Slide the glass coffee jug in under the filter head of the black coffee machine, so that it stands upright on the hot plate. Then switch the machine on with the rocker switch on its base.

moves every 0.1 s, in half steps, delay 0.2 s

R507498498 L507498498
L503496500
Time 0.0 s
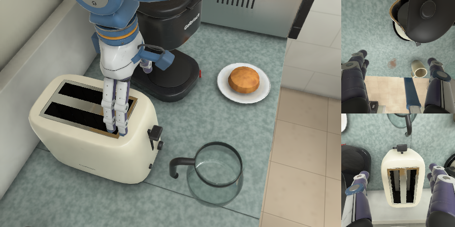C555 R480602332500600500469500405126t500425646i512574647m488574647e560524306 L445602225500600500531500595126t500575645i512426647m488426647e526524199

R504500498e462548514 Le462548514
Re462538514 Le462538514
Re460532512 Le460532512
Re460530512 Le460530512
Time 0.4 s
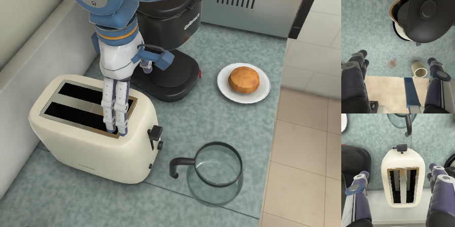C555 R479602332500600500469500405126t500425646i512574647m488574647e560522306 L445602225500600500531500595126t500575645i512426647m488426647e525522199

Re459528514 L507500498e459528514
Re459526514 Le459526514
Re459526514 Le459526514
Re460528512 Le460528512
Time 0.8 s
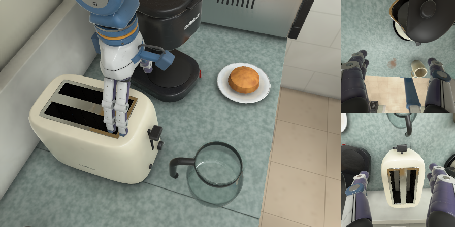C555 R480602332500600500469500405126t500425646i512574647m488574647e558517306 L445602225500600500531500595126t500575645i512426647m488426647e523517199

Re462530514 L507498498e460530512
Re463534512 Le463534512
R507496498e465538513 Le463538512
Re466544512
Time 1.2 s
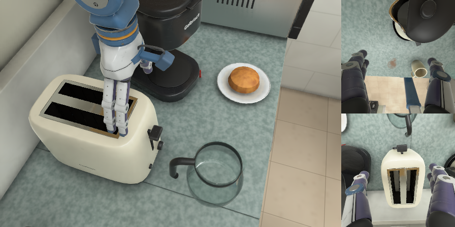C555 R480602332500600500469500405126t500425646i512574647m488574647e557512307 L445602225500600500531500595126t500575645i512426647m488426647e522512200

L507496498
hold
hold
L507498498
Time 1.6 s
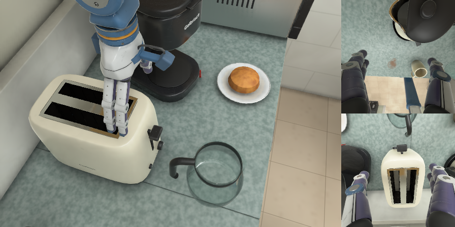C555 R480602332500600500469500405126t500425646i512574647m488574647e556510307 L445602225500600500531500595126t500575645i512426647m488426647e521510200

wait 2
R511500499504498505500
R519502502507496513500
R526502502513492520500
R534504501516490525500
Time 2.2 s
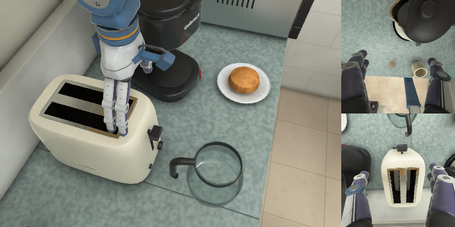C555 R480602332497600502470501405126t500425646i512574647m488574647e559507306 L445602225500600500531500595126t500575645i512426647m488426647e521510200

R540506498517486533500
R544508496518484539500
R546510493515482542500
R553510493513480543500
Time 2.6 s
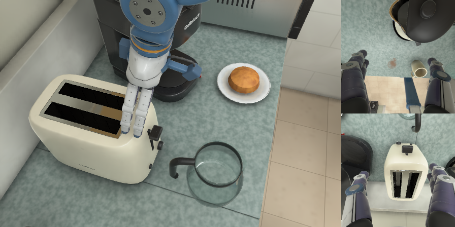C555 R487604332475596512478506403126t500425646i512574647m488574647e569495304 L445602225500600500531500595126t500575645i512426647m488426647e521511200

R555510484504476544500
R542508472497472543500
R539508472494468541500
R537508465486464537500
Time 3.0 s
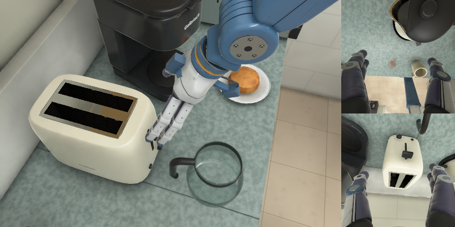C555 R495606328444582511492507401126t500425646i512574647m488574647e579491312 L445602225500600500531500595126t500575645i512426647m488426647e521510200

R532506464483462535500
R531506463481460531500
R534506468484460528500
R537508475486464525500
